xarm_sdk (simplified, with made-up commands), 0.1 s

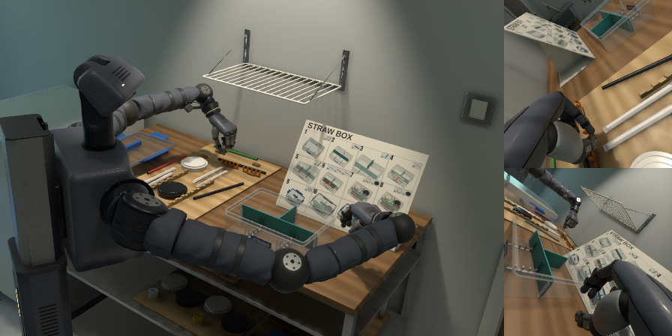R 657 -227 916, 9 49 -87, 14 86 50, 26, tips 15 26 124, 24 67 125, 6 67 125, -10 40 66, -22 39 59. L 601 440 882, 1 -3 -100, -44 90 -4, 0, tips 16 -39 122, 17 -53 123, 7 -43 72, -10 -41 64, -21 -39 58. Base. Camera -247 -1222 1705, 46 78 -43, 87 -48 6
right.set_servo_cartesian([657.4, -227.2, 915.5, 150.1, 0.4, 170.5])
right.set_gripper_position(231)
right.move_thumb(14.6, 26.2, 124.3)
right.move_index(23.6, 67.1, 125.4)
right.move_middle(6.5, 67.4, 125.2)
right.move_ring(-9.8, 40.4, 66.1)
right.move_little(-21.7, 39.4, 59.5)
left.set_servo_cartesian([600.6, 440.2, 881.9, -177.9, -0.1, -154.1])
left.set_gripper_position(0)
left.move_thumb(15.6, -39.1, 122.3)
left.move_index(16.7, -53.3, 123.3)
left.move_middle(6.6, -43.5, 71.9)
left.move_ring(-10.1, -40.7, 64.4)
left.move_little(-21.4, -39.1, 58.1)
base.move(0.0, 0.0, 0.0)

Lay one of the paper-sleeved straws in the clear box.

right.set_servo_cartesian([657.3, -227.4, 915.8, 150.1, 0.3, 170.6])
right.set_gripper_position(234)
right.move_thumb(14.8, 26.0, 124.3)
right.move_index(24.1, 67.7, 125.7)
right.move_middle(6.5, 67.8, 125.2)
right.move_ring(-9.8, 40.6, 65.8)
right.move_little(-21.5, 39.4, 59.5)
left.set_servo_cartesian([601.1, 447.0, 857.6, -179.5, 0.0, -154.0])
left.set_gripper_position(39)
left.move_thumb(15.5, -32.6, 124.4)
left.move_index(15.9, -61.6, 125.5)
left.move_middle(6.4, -43.5, 74.9)
left.move_ring(-10.0, -40.2, 66.6)
left.move_little(-21.3, -38.9, 60.3)
